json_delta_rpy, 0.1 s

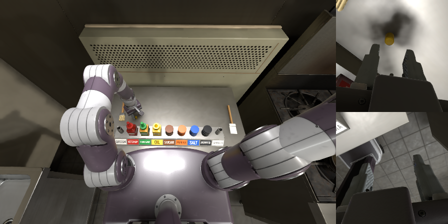R 167 -457 1070, 0 0 -100, -26 -97 0, 62. L 426 214 915, 0 0 -100, 59 -81 0, 37. Base. Head 0 60. Camera 8 0 1688, 50 0 -87, 0 -100 0

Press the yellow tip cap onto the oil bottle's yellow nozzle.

{"right": {"position": {"x": -0.3, "y": 0.0, "z": 0.0}}, "left": {"position": {"x": -0.3, "y": -0.8, "z": -0.7}, "rotation": {"roll": -0.3, "pitch": 0.2, "yaw": -0.1}}}
